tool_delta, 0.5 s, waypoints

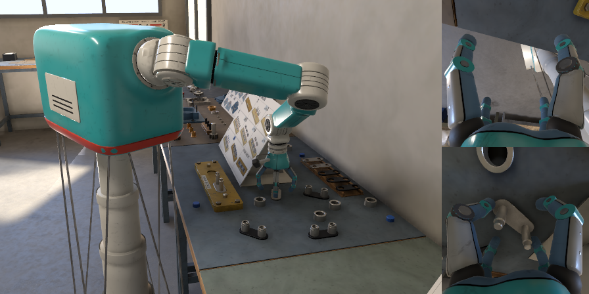R 175 571 1193, 0 100 0, 16 0 99, 77, tips 0 -46 123, 46 0 123, 0 45 123, -46 0 123. L -235 454 1505, -1 100 -1, 95 1 -30, 126, tips 0 73 123, 73 0 123, 0 -73 123, -73 0 123. Base. Camera 597, 0 34 94, 100 1 0

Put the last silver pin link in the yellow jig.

R500500500500500500469t500509500i490500500m500491500r510500500 L500500500 B500500500
